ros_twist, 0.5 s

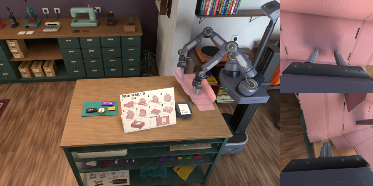R 537 -214 38, -3 51 -86, -5 86 51, 0. L 470 37 15, 2 0 -100, -6 100 0, 54. Base. Camera 1116 1432 1249, -6 -75 -66, -100 8 1

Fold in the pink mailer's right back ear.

right_twist: {linear: {x: 0.047, y: 0.102, z: -0.017}, angular: {x: 0.51, y: 0.03, z: -0.01}}
right_gripper: {position: 0.000}
left_twist: {linear: {x: 0.000, y: 0.000, z: 0.000}, angular: {x: 0.00, y: 0.00, z: 0.00}}
left_gripper: {position: 0.054}
cmd_vel: {linear: {x: 0.000, y: 0.000}, angular: {z: 0.000}}
